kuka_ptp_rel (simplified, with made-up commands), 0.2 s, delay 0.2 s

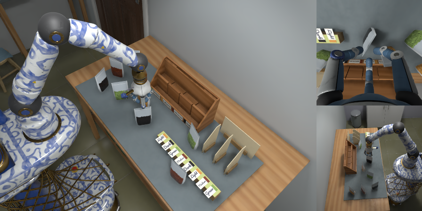R joints 23 30 0 107 -1 43 -80, 474 -176 179, 0 0 -100, 53 85 0, 27, tips 0 -25 146, 17 10 145, -17 10 145. Torso joints 566. Base. Camera 51 -760 1078, 41 46 -79, 74 -67 0

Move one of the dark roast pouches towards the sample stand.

PTP_REL {A1 0.03, A2 0.04, A3 0.00, A4 0.21, A5 0.00, A6 -0.25, A7 -0.03}
GRIP(31.6)
